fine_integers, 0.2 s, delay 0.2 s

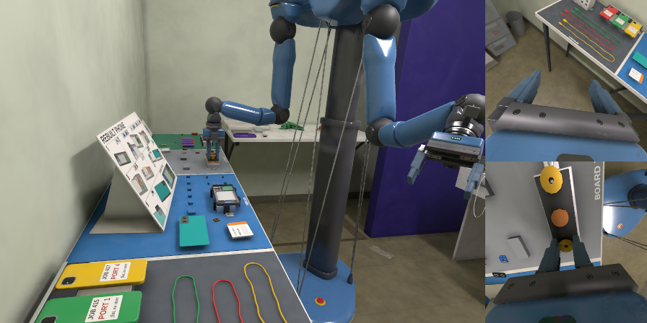R 362 -325 53, 0 0 -100, -86 51 0, 27. L 441 576 223, 76 5 -64, 7 -100 0, 94. Base. Camera 1156 746 438, -64 -71 -29, -75 66 4
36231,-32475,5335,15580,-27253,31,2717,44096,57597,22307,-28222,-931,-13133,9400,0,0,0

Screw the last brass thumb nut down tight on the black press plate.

36202,-32492,5305,2326,-31298,10,37,44116,57601,22310,-28220,-930,-13133,9400,2,15,3
